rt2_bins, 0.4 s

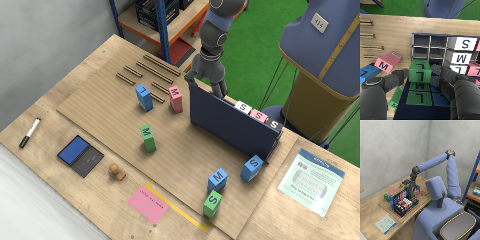R 626 -116 1080, 12 2 -99, -27 96 -1, 49, tips 0 -36 176, 15 35 178, -15 35 178. Base. Camera 1016 328 1916, -28 -43 -86, -80 60 -5

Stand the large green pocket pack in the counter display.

0 129 128 96 128 128 128 198 128 128 128 128 128 128 128 128 128 128 128 128
